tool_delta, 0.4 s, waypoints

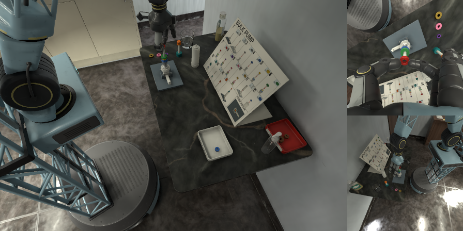R -75 607 799, 0 100 -1, 24 1 97, 15, tips 0 -22 158, 30 104 173, 0 17 160, -30 97 176. Camera 1551, -3 83 55, 100 4 0

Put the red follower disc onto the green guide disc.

R500500503500500499486t500503498i500503498m500494497r500500500
